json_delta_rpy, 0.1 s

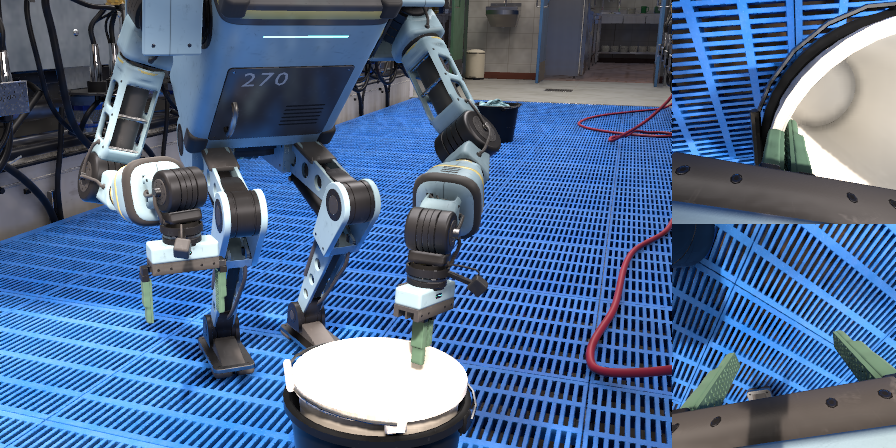R 384 -283 286, 0 0 -100, 0 -100 0, 110. L 606 47 233, 4 -8 -100, 46 -88 9, 3. Camera 1604 -559 761, -88 40 -26, 41 91 0

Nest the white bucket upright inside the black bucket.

{"left": {"position": {"x": 0.0, "y": 0.2, "z": -1.1}, "grip": 0.00}}
